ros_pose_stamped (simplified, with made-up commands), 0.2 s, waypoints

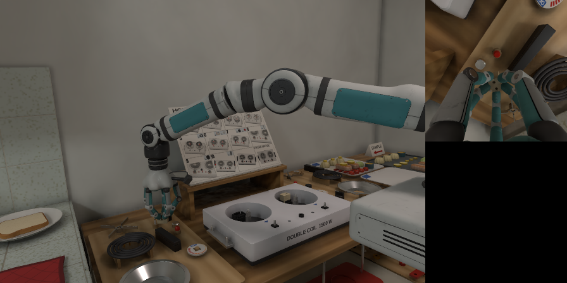R 678 403 71, 1 -1 -100, 25 97 0, 26, tips 0 -21 146, 17 -5 146, 11 14 146, -14 20 147, -18 -6 147. Base. Camera -144 675 446, 86 -49 -18, -50 -86 -5
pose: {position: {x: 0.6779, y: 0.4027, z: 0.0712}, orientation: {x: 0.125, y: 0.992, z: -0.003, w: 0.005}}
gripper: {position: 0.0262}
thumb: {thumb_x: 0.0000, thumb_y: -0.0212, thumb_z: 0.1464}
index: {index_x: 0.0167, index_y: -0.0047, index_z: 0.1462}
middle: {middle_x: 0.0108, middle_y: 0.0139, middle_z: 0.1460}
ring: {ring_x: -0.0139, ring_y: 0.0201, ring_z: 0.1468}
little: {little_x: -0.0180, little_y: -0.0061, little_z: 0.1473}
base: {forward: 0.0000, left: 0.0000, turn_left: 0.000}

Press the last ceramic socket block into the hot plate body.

pose: {position: {x: 0.6677, y: 0.3822, z: 0.1107}, orientation: {x: 0.092, y: 0.995, z: 0.000, w: 0.024}}
gripper: {position: 0.0112}
thumb: {thumb_x: 0.0000, thumb_y: -0.0148, thumb_z: 0.1439}
index: {index_x: 0.0085, index_y: -0.0034, index_z: 0.1419}
middle: {middle_x: 0.0051, middle_y: 0.0088, middle_z: 0.1422}
ring: {ring_x: -0.0088, ring_y: 0.0107, ring_z: 0.1423}
little: {little_x: -0.0071, little_y: -0.0025, little_z: 0.1417}
base: {forward: -0.0001, left: 0.0001, turn_left: 0.000}
